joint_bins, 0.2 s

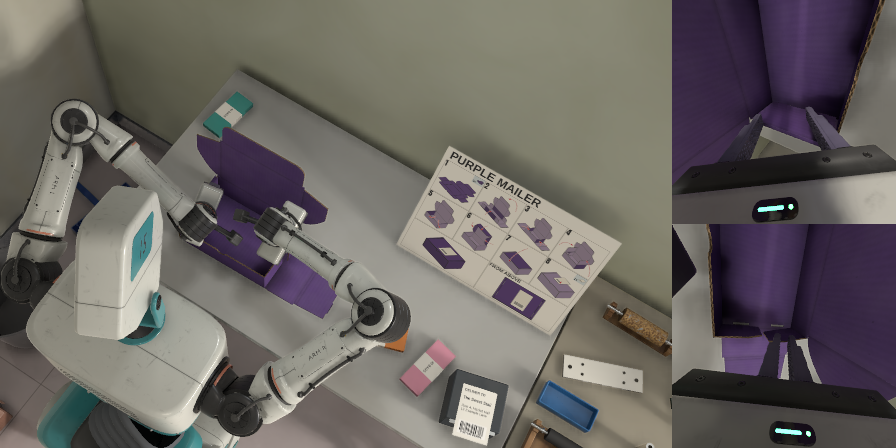R joints 129 30 -120 120 95 -65 -5, 448 -112 82, 35 0 -94, 94 -1 35, 14. L joints 117 16 -111 122 -99 89 22, 430 106 62, 48 29 -83, -85 -7 -52, 80. Torso joints 215. Base. Camera -180 -405 1686, 40 13 -91, 49 -87 9

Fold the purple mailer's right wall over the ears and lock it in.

127 128 127 132 124 130 133 27 128 128 128 127 128 128 127 158 128 128 128 128
